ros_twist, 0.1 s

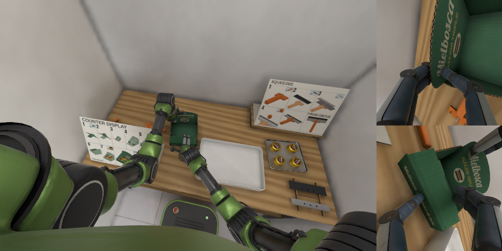R 505 130 64, 83 27 -48, 54 -19 82, 61, tips 0 -40 145, 12 38 146, -12 38 147. L 657 210 124, 61 -3 -79, -79 -16 -60, 0, tips 0 11 143, 12 -5 145, -12 -4 145. Base. Head 12 58. Camera 100 15 922, 52 11 -85, 21 -98 0

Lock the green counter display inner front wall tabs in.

right_twist: {linear: {x: -0.009, y: 0.001, z: -0.004}, angular: {x: 0.01, y: -0.10, z: -0.07}}
right_gripper: {position: 0.051}
right_thumb: {thumb_x: 0.000, thumb_y: 0.000, thumb_z: 0.000}
right_index: {index_x: 0.000, index_y: 0.000, index_z: 0.000}
right_middle: {middle_x: 0.000, middle_y: 0.000, middle_z: 0.000}
left_twist: {linear: {x: 0.000, y: 0.000, z: 0.000}, angular: {x: 0.00, y: 0.00, z: 0.00}}
left_gripper: {position: 0.000}
left_thumb: {thumb_x: 0.000, thumb_y: 0.000, thumb_z: 0.000}
left_index: {index_x: 0.000, index_y: 0.000, index_z: 0.000}
left_middle: {middle_x: 0.000, middle_y: 0.000, middle_z: 0.000}
cmd_vel: {linear: {x: 0.000, y: 0.000}, angular: {z: 0.00}}
head: {pan: 0.00, tilt: 0.00}
